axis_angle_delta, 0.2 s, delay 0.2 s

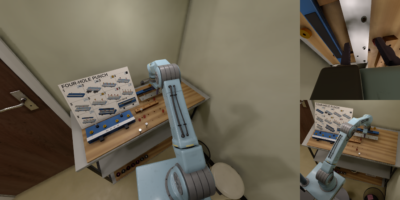R 707 -1 67, 0 0 -100, -94 -33 0, 56. Head -12 45. Camera 20 168 642, 69 -14 -71, -20 -98 0

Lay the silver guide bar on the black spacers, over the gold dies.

position: 0.1 0.0 -1.6
head: 0.1 0.0
